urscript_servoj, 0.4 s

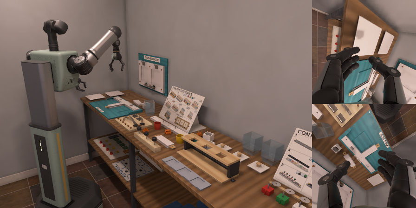R joints 131 19 -124 84 -76 40 31, 585 -154 1222, 0 1 -100, -46 89 1, 69, tips 0 -44 145, 23 43 146, 0 42 147, -23 43 147. L joints 95 60 -123 94 -22 -10 -77, 677 348 965, 61 -19 -77, 74 -22 64, 22, tips 0 20 145, 23 -19 147, 0 -19 147, -23 -19 147. Torso joints 827. Base. Camera -1187 -1413 1619, 85 42 -32, 44 -90 0
servoj([2.2798, 0.3378, -2.1679, 1.4631, -1.3241, 0.6962, 0.5326]) # right
rq_move(116) # right
set_thumb([0.000, -0.044, 0.145]) # right
set_index([0.023, 0.043, 0.146]) # right
set_middle([0.000, 0.042, 0.147]) # right
set_ring([-0.023, 0.043, 0.147]) # right
servoj([1.6592, 1.0523, -2.1487, 1.6406, -0.3926, -0.1675, -1.3469]) # left
rq_move(210) # left
set_thumb([0.000, 0.020, 0.145]) # left
set_index([0.023, -0.019, 0.147]) # left
set_middle([0.000, -0.019, 0.147]) # left
set_ring([-0.023, -0.019, 0.147]) # left
set_torso([0.827])
set_base([0.000, 0.000, 0.0000])

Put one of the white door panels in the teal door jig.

servoj([2.4465, 0.3015, -2.3214, 1.4330, -1.3094, 0.8785, 0.2227]) # right
rq_move(117) # right
set_ring([-0.023, 0.042, 0.147]) # right
servoj([1.4455, 1.0120, -2.1648, 1.3475, -0.0371, 0.1508, -1.5891]) # left
set_thumb([0.000, 0.021, 0.145]) # left
set_index([0.023, -0.020, 0.147]) # left
set_middle([0.000, -0.020, 0.147]) # left
set_ring([-0.023, -0.020, 0.147]) # left
set_torso([0.828])
set_base([0.000, 0.000, 0.0001])
